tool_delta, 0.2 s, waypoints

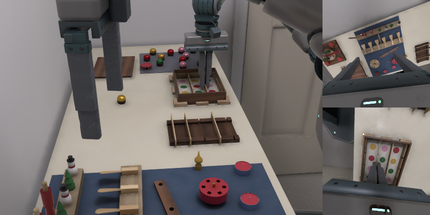R 126 540 1146, 0 100 0, -100 0 -6, 5. L -88 260 492, 0 100 0, 12 0 99, 128. Base. Camera 563, -1 48 88, 100 3 0

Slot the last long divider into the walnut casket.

R500500500500500500515 L500500500500500500500 B500500500
